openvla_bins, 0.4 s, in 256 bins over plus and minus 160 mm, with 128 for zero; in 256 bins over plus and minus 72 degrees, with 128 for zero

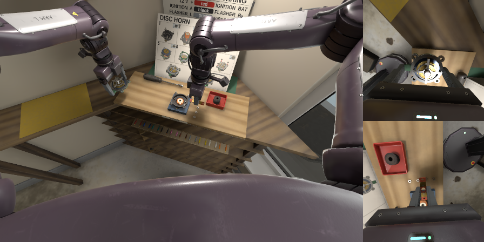R 68 -90 621, 0 51 86, -33 81 -48, 15. L -296 -170 657, 0 50 86, 32 -82 48, 98. Base. Camera 590, 0 -50 -86

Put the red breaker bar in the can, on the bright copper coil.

78 110 143 128 127 127 0 127 128 128 128 128 128 216 128 128 128
